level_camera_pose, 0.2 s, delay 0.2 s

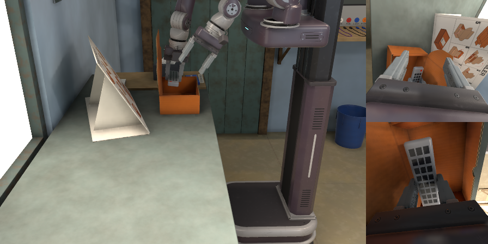R -42 464 1417, -14 99 0, 99 14 2, 41. L 29 362 1250, -55 83 -8, -82 -56 -12, 75. Base. Camera 574, 0 42 91, 100 1 0
R490616604486599500599514502041 L507590562445583492418444488075 B500500500

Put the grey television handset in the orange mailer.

R489620604486599500599514502037 L507591562
